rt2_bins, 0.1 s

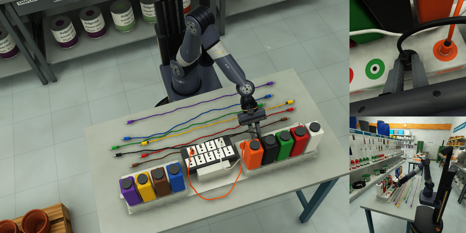R 547 183 72, 71 0 -70, 1 -100 0, 15. Base. Camera 1222 -237 1443, -55 7 -83, 27 96 -10

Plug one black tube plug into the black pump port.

0 128 128 128 128 129 128 255 128 128 128
